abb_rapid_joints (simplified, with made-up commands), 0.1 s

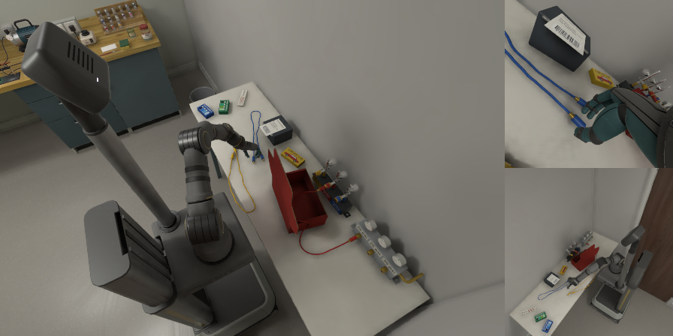R joints -74 54 -18 86 -33 46 113, 386 366 33, 0 0 -100, 89 -45 0, 25, tips 12 21 104, 20 58 106, 6 58 105. Torso joints 576. Base. Camera 86 -365 1042, 22 54 -82, 89 -45 -6
MoveAbsJ [-73.6,54.0,-17.6,85.7,-32.7,46.2,113.4], v10, fine, tool0;
g_MoveTo 24.8;
Set_thumb [12.4,20.7,104.5];
Set_index [20.4,57.8,105.6];
Set_middle [5.6,58.3,104.9];
Set_torso [575.8];
Set_base [0.0,0.0,0.0];

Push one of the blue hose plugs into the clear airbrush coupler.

MoveAbsJ [-72.0,57.5,-17.3,82.0,-32.3,45.6,112.8], v150, fine, tool0;
g_MoveTo 25.0;
Set_thumb [12.6,20.2,104.5];
Set_index [20.3,58.4,105.6];
Set_middle [5.6,58.4,104.9];
